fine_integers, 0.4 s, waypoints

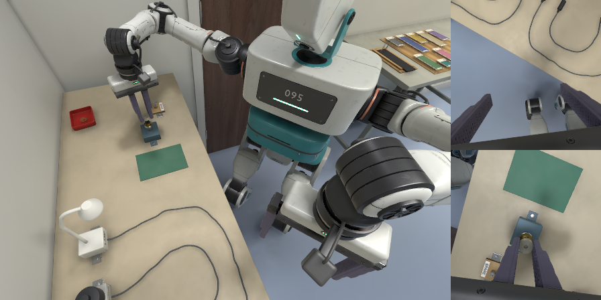R 294 -433 97, 0 0 -100, 90 -43 0, 23. L 485 151 215, 0 0 -100, 0 -100 0, 128. Base. Camera 658 76 654, -54 -29 -79, -51 86 4
29359,-43297,9688,26581,16696,-37,2319,48509,15133,21525,-31410,-4,0,12800,0,0,0

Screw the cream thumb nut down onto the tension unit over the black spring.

29348,-43244,9771,29258,11367,-6,14,48506,15065,21516,-31412,-6,0,12800,-3,3,3
